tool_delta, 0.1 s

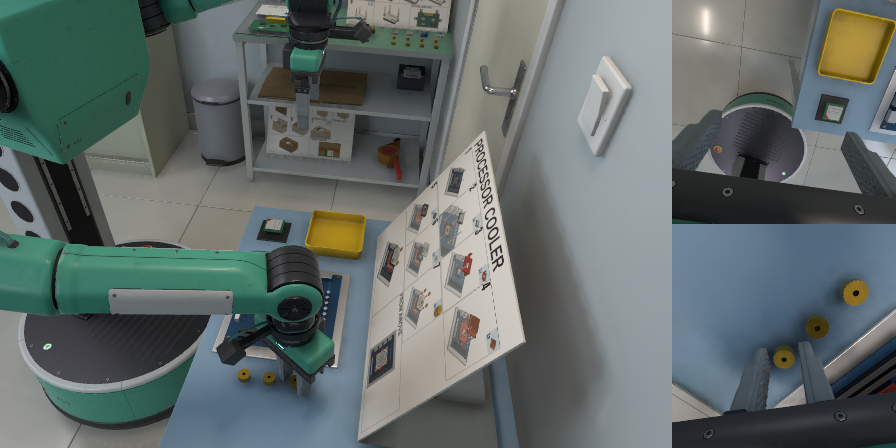R -34 657 406, 0 100 -1, -73 1 68, 27. L -33 450 852, -1 100 0, -12 0 -99, 110. Camera 675, 3 66 76, 100 -4 0

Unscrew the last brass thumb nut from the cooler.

R500500468500500532500 L500500500
